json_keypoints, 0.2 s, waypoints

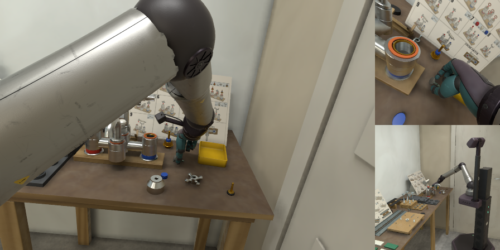R 694 -96 17, 0 10 -100, 93 35 4, 11, tips 15 28 125, 15 63 126, 6 44 74, -10 40 66, -21 39 59. Base. Camera 35 -284 407, 90 23 -36, 29 -95 12
{"arm": {"points": [693.8, -107.7, 136.9, 680.0, -101.5, 16.9, 708.7, -90.6, 18.1], "thumb": [15.1, 27.8, 124.7], "index": [15.4, 63.4, 125.6], "middle": [6.3, 43.6, 73.8], "ring": [-9.8, 39.9, 65.7], "little": [-21.4, 38.5, 59.2]}, "base": [0.0, 0.0, 0.000]}

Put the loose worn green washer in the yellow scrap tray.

{"arm": {"points": [694.3, -107.4, 134.2, 683.2, -100.1, 14.3, 706.6, -91.3, 15.3], "thumb": [15.1, 32.8, 123.7], "index": [15.4, 58.4, 124.6], "middle": [6.3, 43.6, 73.9], "ring": [-9.8, 39.8, 65.7], "little": [-21.2, 38.6, 59.3]}}
